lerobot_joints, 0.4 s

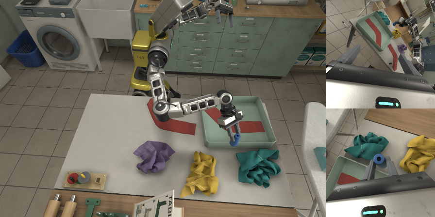R joints 74 77 -60 95 -129 87 63, 493 -547 987, 42 -49 -76, -76 -64 0, 30. L joints 89 41 -38 102 -70 85 26, 420 87 1202, 21 -79 -57, -74 -52 43, 110. Torso joints 336. Base. Camera 224 -1062 1835, -9 60 -80, 99 15 -1
{"right_j1.pos": 73.9, "right_j2.pos": 76.8, "right_j3.pos": -60.0, "right_j4.pos": 95.3, "right_j5.pos": -128.9, "right_j6.pos": 87.0, "right_j7.pos": 63.3, "right_grip.pos": 28, "left_j1.pos": 88.5, "left_j2.pos": 41.2, "left_j3.pos": -37.9, "left_j4.pos": 101.6, "left_j5.pos": -70.1, "left_j6.pos": 85.4, "left_j7.pos": 26.0, "left_grip.pos": 100, "t1.pos": 335.6, "forward.pos": 0.0, "left.pos": 0.0, "turn_left.pos": 0.0}

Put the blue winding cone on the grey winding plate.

{"right_j1.pos": 73.8, "right_j2.pos": 77.3, "right_j3.pos": -59.9, "right_j4.pos": 95.8, "right_j5.pos": -128.7, "right_j6.pos": 86.9, "right_j7.pos": 63.3, "right_grip.pos": 0, "left_j1.pos": 88.6, "left_j2.pos": 41.3, "left_j3.pos": -37.8, "left_j4.pos": 102.0, "left_j5.pos": -70.0, "left_j6.pos": 85.4, "left_j7.pos": 26.4, "left_grip.pos": 100, "t1.pos": 335.6, "forward.pos": -33.4, "left.pos": 1.2, "turn_left.pos": -3.5}
